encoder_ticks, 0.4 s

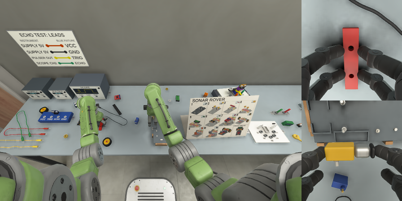R joints -24 5 42 66 60 -148 -96, 498 -10 922, 0 0 -100, -100 0 0, 59, tips 18 -39 146, 18 36 147, -18 50 147, -18 -50 147. L joints 22 6 34 55 39 -117 109, 511 367 814, 0 0 -100, 2 -100 0, 16, tips 18 15 146, 18 -17 146, -18 -16 146, -18 16 146. Torso joints 762. Base. Head 0 52. Camera 109 1 1602, 62 0 -79, 0 -100 0
1773,2101,2527,2796,2729,368,953,59,18,-39,146,18,36,147,-18,50,147,-18,-50,147,2293,2114,2438,2674,2493,722,3284,16,18,15,146,18,-17,146,-18,-16,146,-18,16,146,762,0,0,2048,2048,2636

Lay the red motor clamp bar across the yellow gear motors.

1782,2098,2502,2810,2721,402,925,44,18,-29,145,18,25,145,-18,50,146,-18,-50,146,2292,2102,2464,2681,2510,689,3303,0,18,8,144,18,-7,143,-18,-7,143,-18,7,143,762,0,0,2048,2048,2636
